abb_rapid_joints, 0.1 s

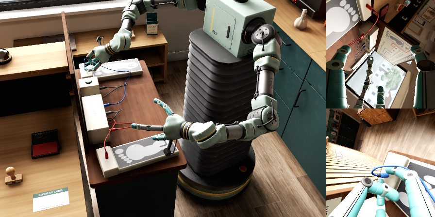R joints 70 49 -90 99 45 -90 -58, 649 -370 75, 71 -39 -58, -51 29 -81, 33, tips 0 28 102, 19 11 146, -20 11 147. L joints 49 48 -26 73 -86 80 -20, 631 284 231, 44 -85 -28, 86 30 42, 142, tips 0 82 147, 71 -41 147, -71 -41 147. Torso joints 410. Base. Camera 1048 1058 1122, -38 -62 -68, -87 50 3
T_ROB_R: MoveAbsJ [69.9,48.9,-89.8,99.0,44.7,-89.7,-58.2], vmax, fine, tool0;
T_ROB_R: g_MoveTo 32.6;
T_ROB_R: Set_thumb [0.0,28.1,102.3];
T_ROB_R: Set_index [19.1,11.0,146.3];
T_ROB_R: Set_middle [-19.6,11.5,147.0];
T_ROB_L: MoveAbsJ [49.5,47.7,-26.0,72.6,-86.4,80.3,-20.4], vmax, fine, tool0;
T_ROB_L: g_MoveTo 142.1;
T_ROB_L: Set_thumb [0.0,82.0,146.6];
T_ROB_L: Set_index [71.1,-41.0,146.5];
T_ROB_L: Set_middle [-71.1,-41.0,146.6];
Set_torso [409.6];
Set_base [0.0,0.0,0.0];

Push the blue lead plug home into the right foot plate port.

T_ROB_R: MoveAbsJ [70.1,49.3,-89.7,100.4,45.3,-90.9,-57.6], vmax, fine, tool0;
T_ROB_R: g_MoveTo 33.2;
T_ROB_R: Set_thumb [0.0,28.0,101.5];
T_ROB_R: Set_index [20.1,11.7,146.6];
T_ROB_R: Set_middle [-19.5,11.2,147.0];
T_ROB_L: MoveAbsJ [49.4,47.7,-25.9,72.7,-86.4,80.3,-20.4], vmax, fine, tool0;
